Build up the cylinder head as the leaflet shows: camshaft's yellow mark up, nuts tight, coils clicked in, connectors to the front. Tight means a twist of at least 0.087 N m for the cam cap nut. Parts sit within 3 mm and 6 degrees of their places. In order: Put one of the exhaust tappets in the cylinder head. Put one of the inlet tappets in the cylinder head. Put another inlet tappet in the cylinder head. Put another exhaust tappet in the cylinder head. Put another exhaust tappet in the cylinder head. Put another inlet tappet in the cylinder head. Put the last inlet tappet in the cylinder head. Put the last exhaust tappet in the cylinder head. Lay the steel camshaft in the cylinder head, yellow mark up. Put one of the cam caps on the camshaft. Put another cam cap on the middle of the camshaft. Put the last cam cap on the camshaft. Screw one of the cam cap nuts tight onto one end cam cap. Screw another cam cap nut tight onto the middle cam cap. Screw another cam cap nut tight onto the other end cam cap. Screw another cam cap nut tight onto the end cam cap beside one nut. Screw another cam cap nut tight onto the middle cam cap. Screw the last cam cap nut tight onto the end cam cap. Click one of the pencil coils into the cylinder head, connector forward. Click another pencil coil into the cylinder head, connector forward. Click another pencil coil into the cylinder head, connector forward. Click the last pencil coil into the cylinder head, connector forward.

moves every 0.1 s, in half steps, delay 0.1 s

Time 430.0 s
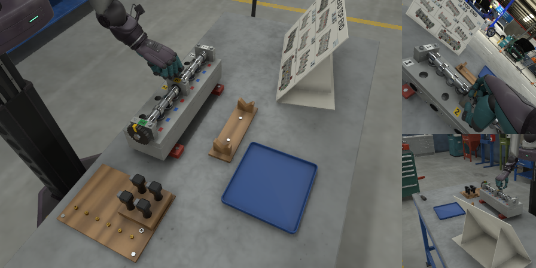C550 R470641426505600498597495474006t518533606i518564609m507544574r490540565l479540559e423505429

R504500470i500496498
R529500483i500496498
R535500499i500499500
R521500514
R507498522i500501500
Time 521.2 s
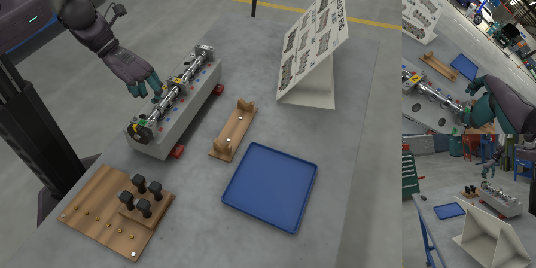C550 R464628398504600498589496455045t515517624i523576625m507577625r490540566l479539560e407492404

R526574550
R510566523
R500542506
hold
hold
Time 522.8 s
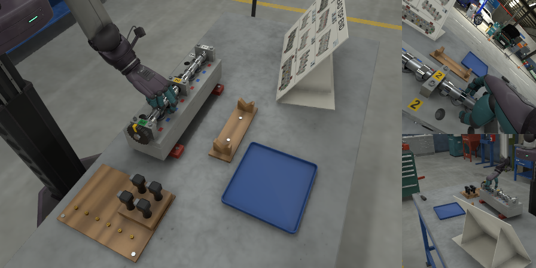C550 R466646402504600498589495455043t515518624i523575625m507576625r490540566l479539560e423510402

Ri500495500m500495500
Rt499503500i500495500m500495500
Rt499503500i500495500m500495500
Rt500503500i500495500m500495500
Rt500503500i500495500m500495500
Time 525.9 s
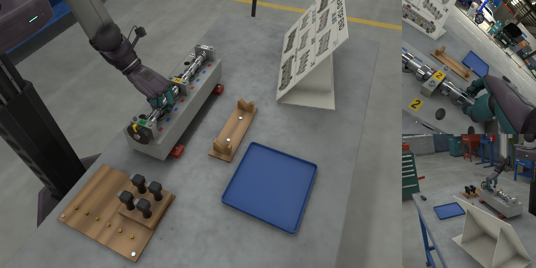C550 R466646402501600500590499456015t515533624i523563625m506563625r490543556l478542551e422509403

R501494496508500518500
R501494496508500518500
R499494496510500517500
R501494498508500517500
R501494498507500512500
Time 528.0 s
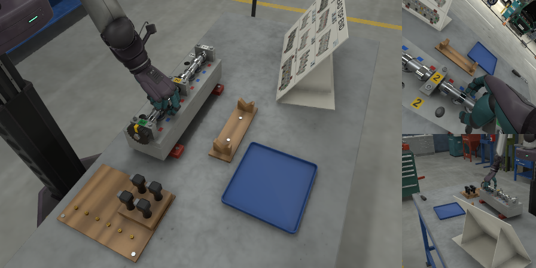C550 R467645402483598508588518456044t515517624i523576625m506576625r490541564l479539559e422506411

Rr500500502
hold
R496490499r500499501
R496468499r500499501
R497438497
R492408490
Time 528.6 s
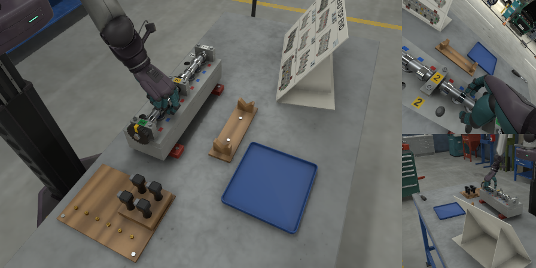C550 R467643402484598508588518456044t515517624i523576626m506576625r490540566l479539559e420502414

R483396477499500498500
R464412447496502493500
R445438418493502488500
R432464394494500484500
R432476387492500483500
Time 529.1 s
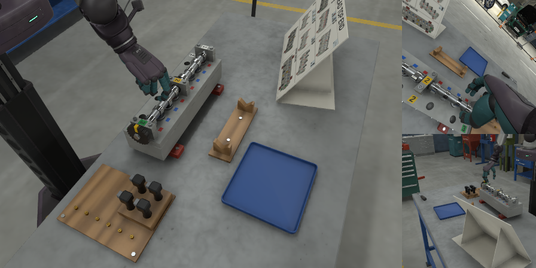C550 R461625393488599506588513455044t515517624i523576626m506576625r490540566l479539559e405489406

R433482392492500483500
R440486406493500486500e412504384
R451490427495500488500e425506408
R466494448496500491500e444508438
R480496472e469506467
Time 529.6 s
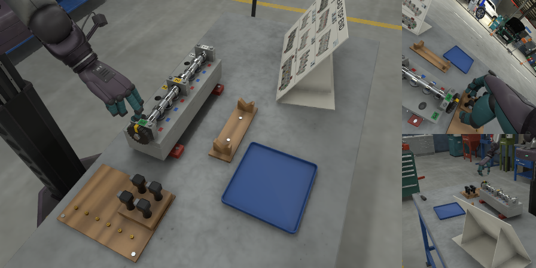C550 R449622372499600500589501455044t515517624i523576626m506576625r490540566l479539559e388489383

Re487502486
hold
hold
hold
hold
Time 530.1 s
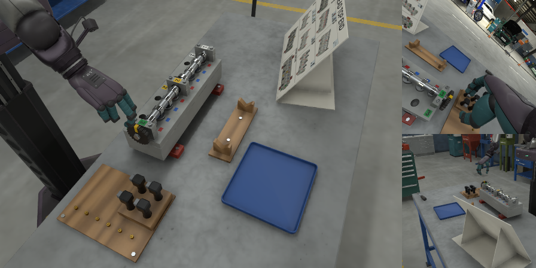C550 R447622370500600500589500455044t515517624i523576626m506576625r490540566l479539559e386490382

hold
R498502501
R497502503
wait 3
R498498499500490500500t500501500i500499500
R497498497500478500500t500508499i500495499m500496499r500500499
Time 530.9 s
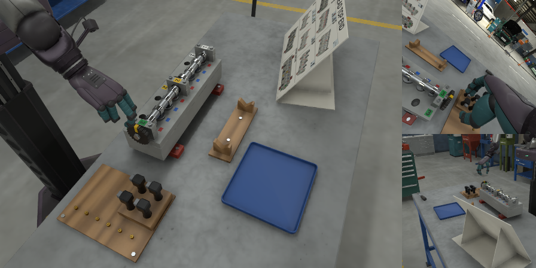C550 R447622370500600500589500455044t515517624i523576626m506576625r490540566l479539559e386490381

R497498497500466500500t500504500i500497500m500497500r500500501
R497500495500460500500t501509499i500495499m500496499r500500499
R497502497500456500500t500498500i501500500m500501500r500500501
R497502497500454500500t500498500i500501500m500500501
R497502497502452499500t499496501
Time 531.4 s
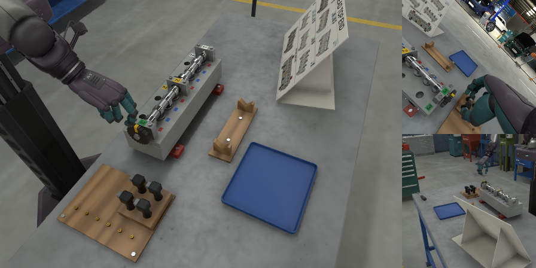C550 R447623369500600499598500480034t515523624i524572625m506573625r490540566l479539559e376494370

R497502497502452499500
R497500495501454498500
R497500495500454500500
R497502495500454500500
R497502495500454500500
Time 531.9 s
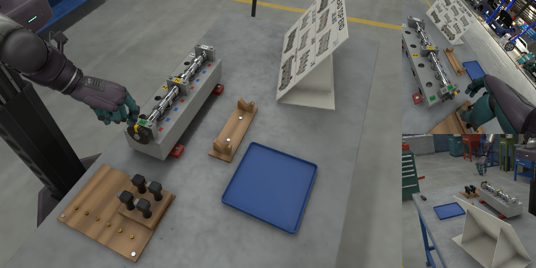C550 R447623369500600500599500515038t515520624i523573625m506573626r490540566l479539559e362506356

R497502495501454498500
R497502497501454498500
R497502497500454500500
R499502498500454500500
R499502498500452500500
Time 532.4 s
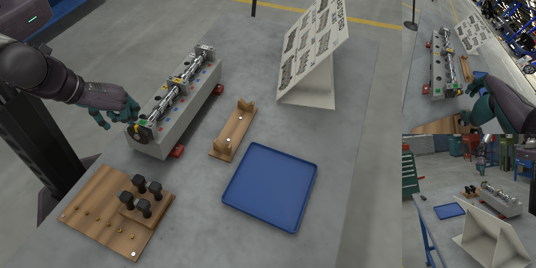C550 R447624367500600500588500547038t515520624i523573625m506573626r490540566l479539559e354519348

R499502498502452501500
R499502498500454500500
R499504496500454500500
R499504498500454500500
R500506494500454500500
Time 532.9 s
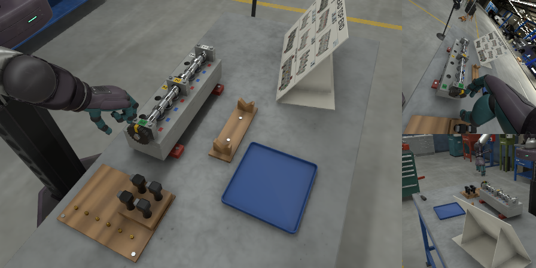C550 R447625366500600500564500577038t515520624i523573625m506573626r490540566l479539559e354530343

R505514483500460500500
R512526468500466500500
R523546444499478502500
R532562424
R534580418
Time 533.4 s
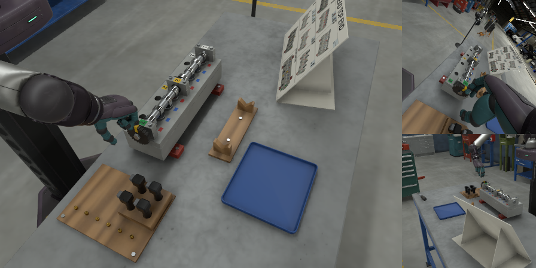C550 R449630359500600500545500589038t515520624i523573625m506573626r490540566l479539559e362542341

R531588427500500500500
R521584452
R510570476e523562500
R502544492
hold
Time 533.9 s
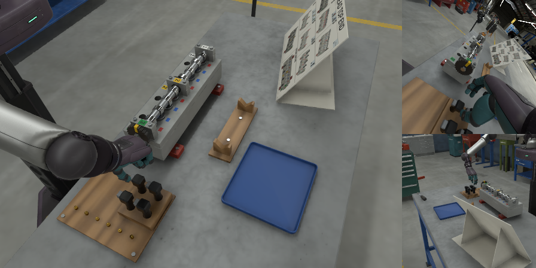C550 R454647347500600501545500589038t515520624i523573625m506573626r490540566l479539559e370556341

hold
hold
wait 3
R501496502
hold
hold
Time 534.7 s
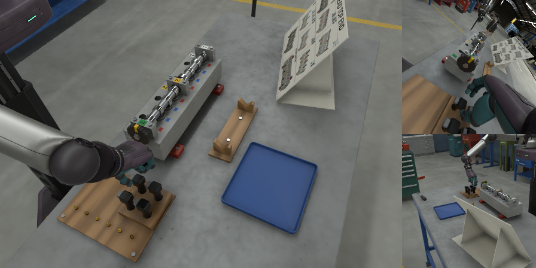C550 R455649347500600500545500589038t515520624i523573625m506573626r490540566l479539559e370557341

hold
R498512506
R496526507
R496536507
R497534503
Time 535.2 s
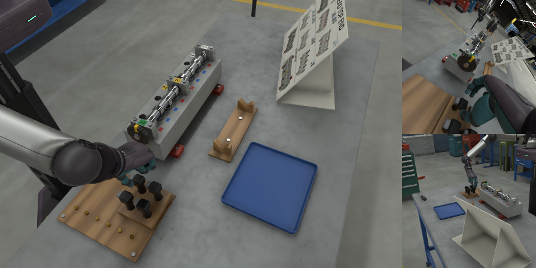C550 R455652348500600500545500589038t515520624i523573625m506573626r490540566l479539559e370559341

R499522502
hold
hold
Rt500506500i500496500m500494500
hold
